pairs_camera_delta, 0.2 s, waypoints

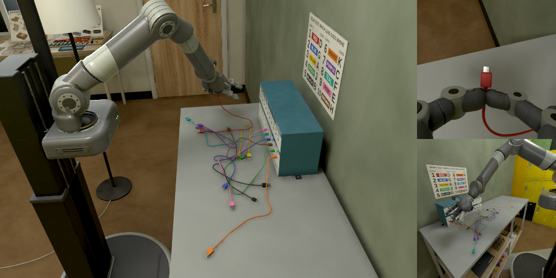R 57 -242 1685, 28 25 93, 95 8 -31, 0, tips 0 -12 159, 30 105 172, 0 8 162, -30 94 176. Base. Camera 893, -5 -83 -55

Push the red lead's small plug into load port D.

position x=+5 y=-1 z=-18 rotation rx=+3.8 ry=+7.6 rz=+3.6 grip=+1 thumb thumb_x=+0 thumb_y=+11 thumb_z=-7 index index_x=+0 index_y=-5 index_z=+3 middle middle_x=+0 middle_y=-16 middle_z=-11 ring ring_x=+0 ring_y=+0 ring_z=+1 | base forward=+0 left=+0 turn_left=+0.0
